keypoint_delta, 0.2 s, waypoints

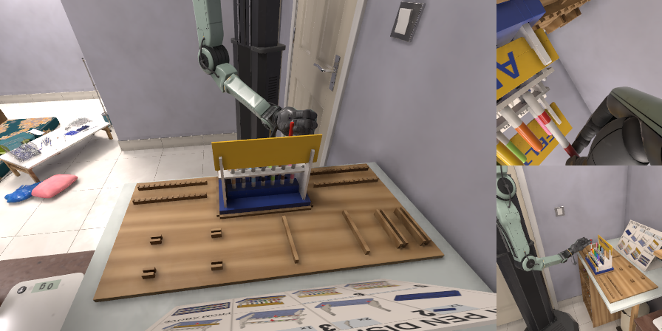R 110 290 522, -37 -47 -80, 92 -5 -40, 0, tips 20 43 148, 22 67 150, 8 54 78, -13 50 69. Base. Camera 489, -1 62 79, 100 1 0

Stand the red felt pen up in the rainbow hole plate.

R500510500t501507498i501495498m500500500r500500500 B500500500
